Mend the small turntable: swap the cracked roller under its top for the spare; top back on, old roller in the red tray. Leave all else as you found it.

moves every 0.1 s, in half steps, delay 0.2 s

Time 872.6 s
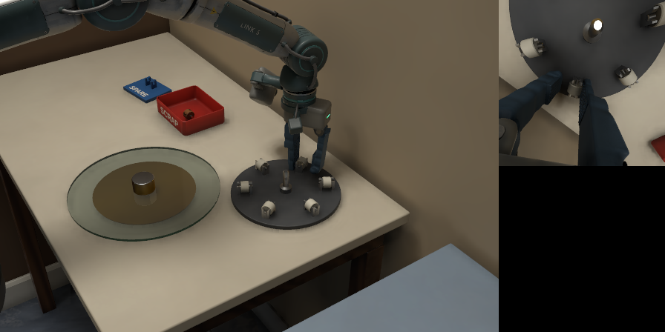C536 R519692521500600500410500543034e442584485

R455420493500506500524
R423434486500508500500
R396466483500510500500
R383486481500510500500
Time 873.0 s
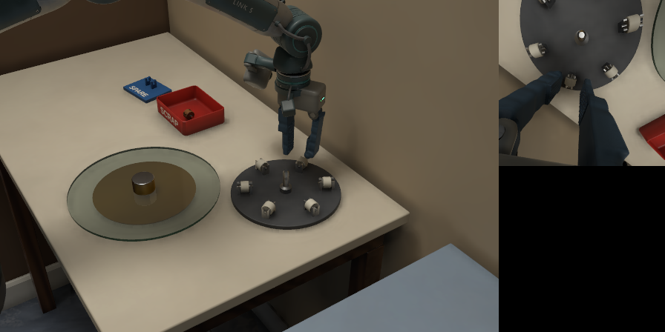C536 R515680521500600500411500546034e438570484

R381494481499510502500
R381498481499510502500
R384498480499510502500
R382498479499510502500
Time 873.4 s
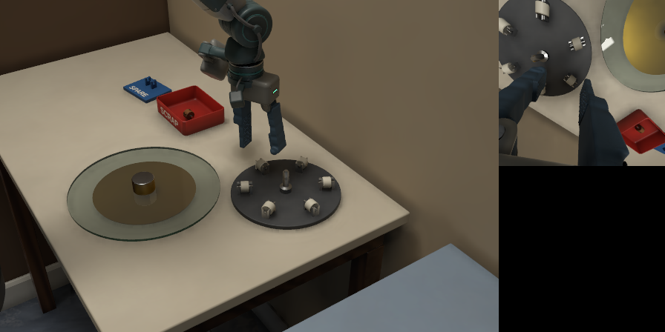C536 R492676518501600501415501552058e428549483

R381496481499510502500
R381498481499508502500
R383498481499508502500
R386502481499510502500
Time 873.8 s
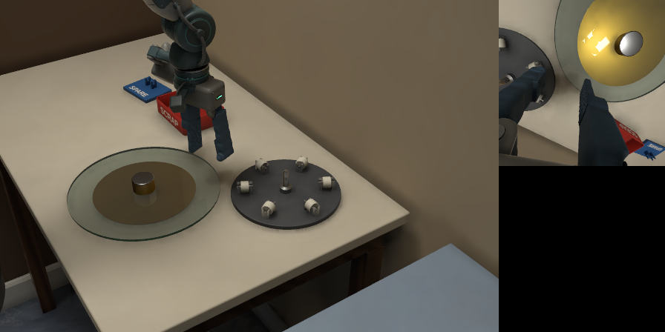C536 R467676514501600500419501558058e417536483

R394506482499510502500
R424514487
R458520492501504503500
R485516495
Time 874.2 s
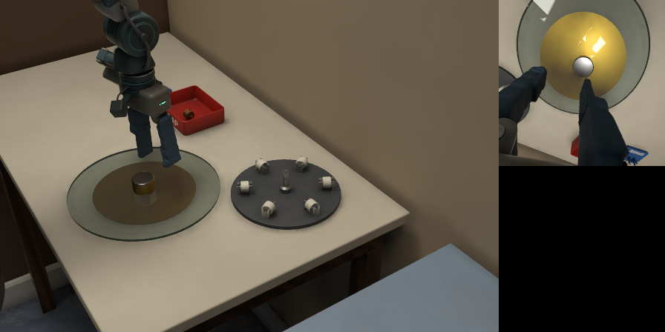C536 R443677510501600500423501564058e407529484

hold
R499498497500500500500
hold
hold
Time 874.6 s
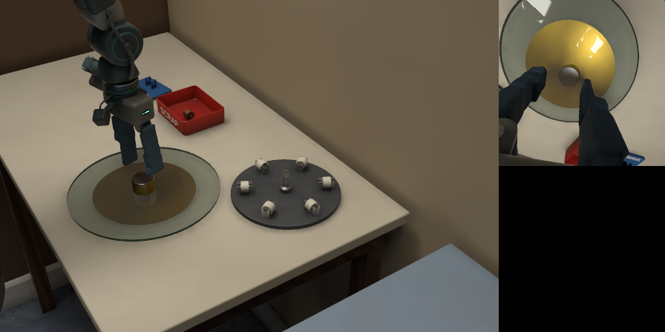C536 R438681510500600500424500565058e407529486

hold
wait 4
R501510498
R501524498
R501536498
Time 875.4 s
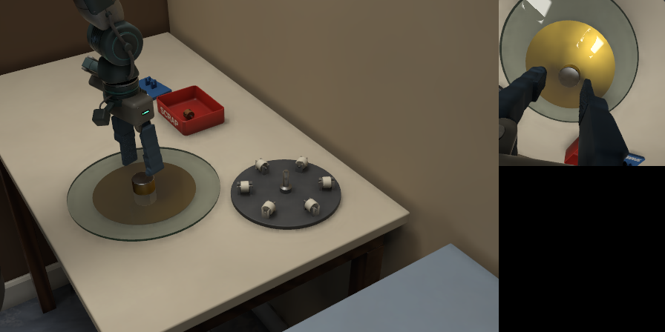C536 R438681510500600500424500565058e407529486

R502538496
R502534496
R502526496
R500514496
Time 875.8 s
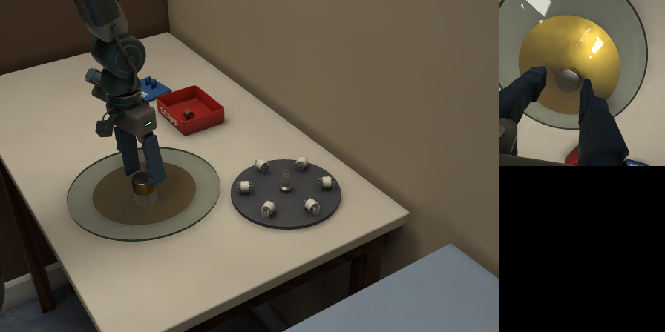C536 R439688510500600500424500565058e411535489

R500504496
hold
R499498497501500498460
R499498497500500500460
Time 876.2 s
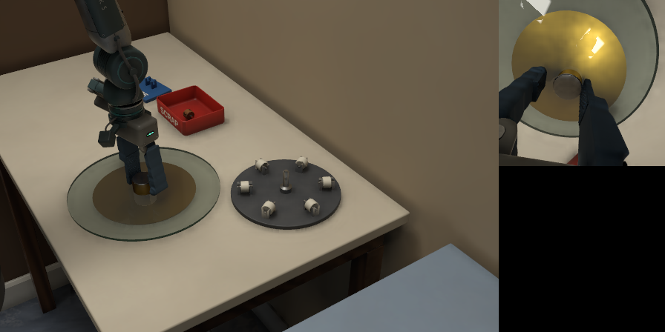C536 R439692509500600500424500565058e414538490

R499498497500500500460
R499498497500500500460
R499496497500500500490
R499494497500500500490
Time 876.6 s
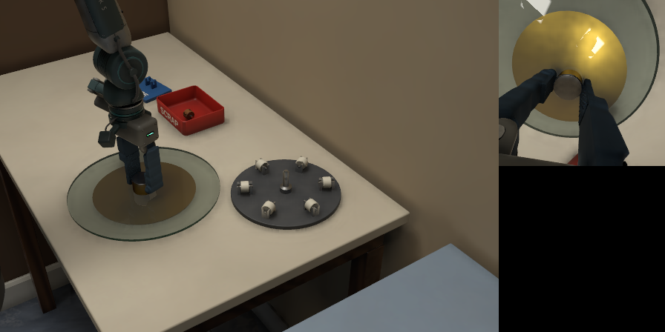C536 R439692509500600500424500565043e414538490

R499488497500500500490
R499480497
R501468498
R505446498
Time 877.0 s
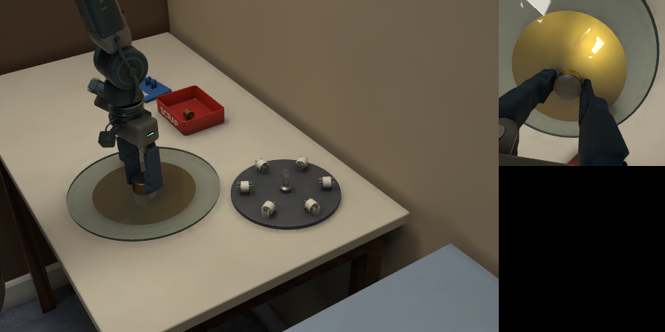C536 R439692509499600500424499565043e414538490

R512422497499500497500
R537408497
R563412496
R592432496
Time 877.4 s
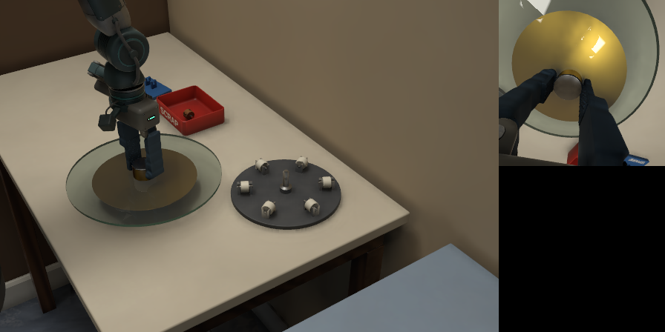C536 R441681509499600500424499565043e410531486

R606456494
R613474493
R613486493
R613488493500500496500
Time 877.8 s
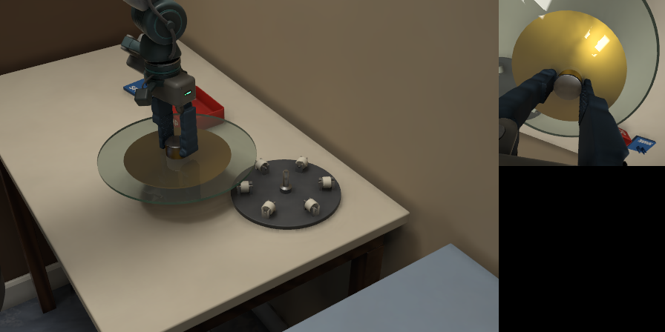C536 R460670508498600500424499565043e411528479

R613490494
R615490494
R613492494
R608494495
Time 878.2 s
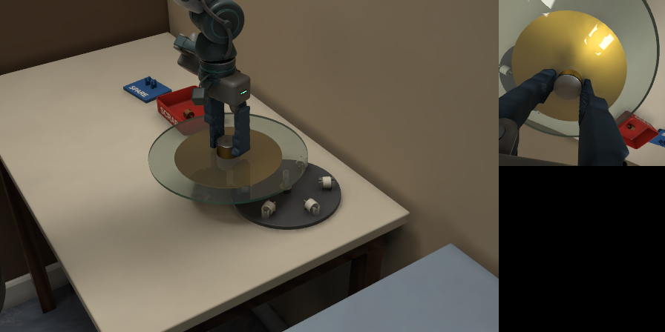C536 R484669507499600500424499565043e421537477

R595498495
R563506496
R532510497
R509504500
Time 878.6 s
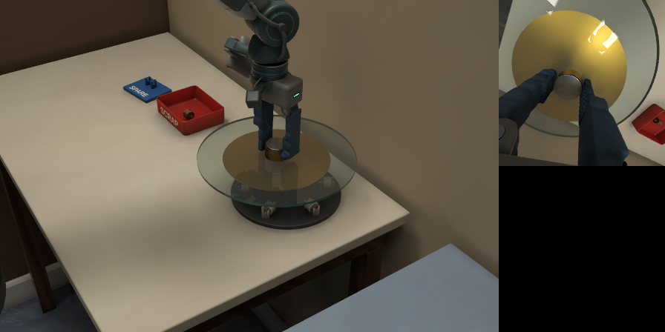C536 R506671506499600500424499565043e432551476

hold
hold
hold
hold
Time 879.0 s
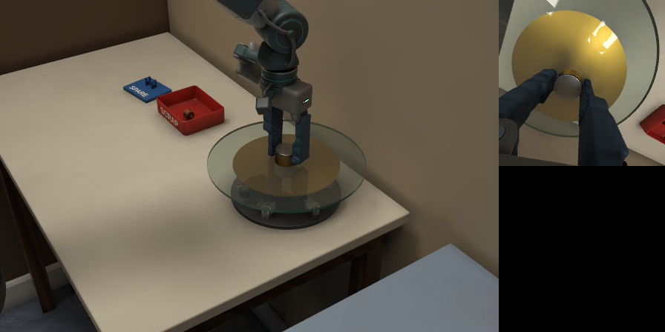C536 R509673506500600500424500565043e435555476

hold
R500500500
R500510500
R500516500
R500514500499500497500
R498512499
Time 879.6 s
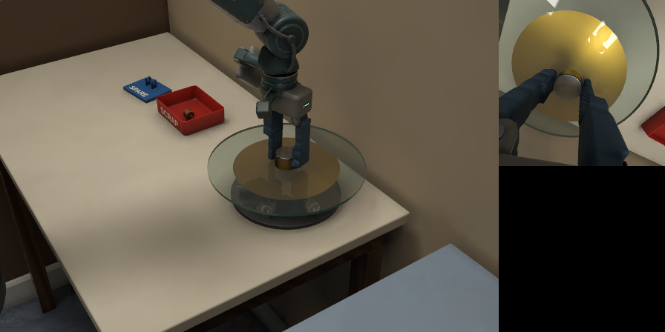C536 R509676506499600500424500565043e436557476

R496512498
R498514499
R501508498
R499498497
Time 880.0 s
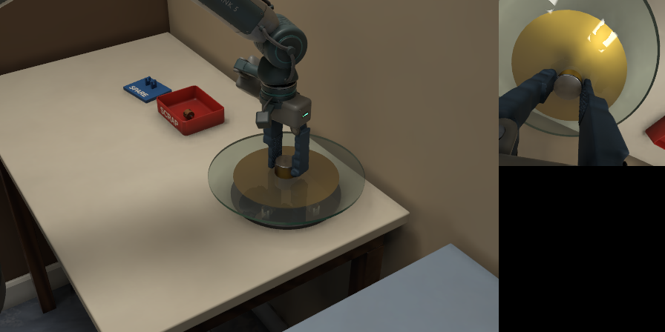C536 R509681506500600500424500565043e437560477

R498492499
hold
hold
R498500499500500500519
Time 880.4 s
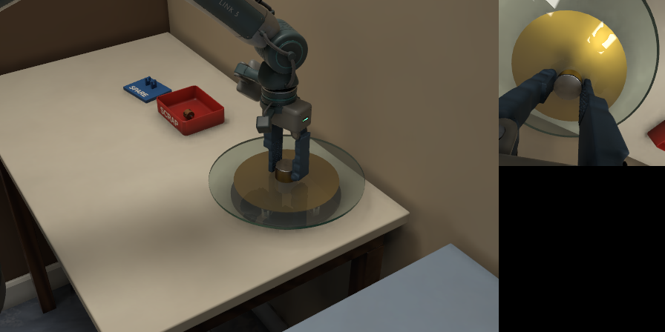C536 R509683506500600500424500565043e438561477

hold
hold
hold
hold
hold
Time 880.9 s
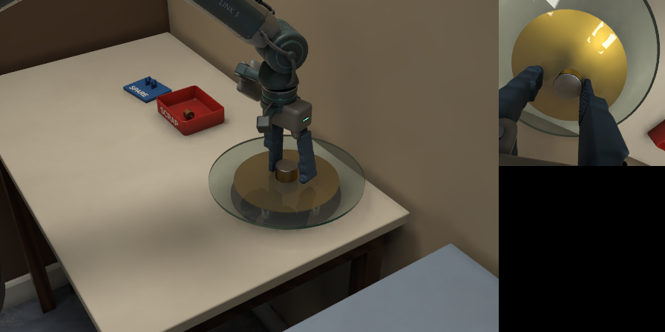C536 R509683506500600500424500565062e438562477

R496492498
R496476500
R493450501
R489420499
R483402494
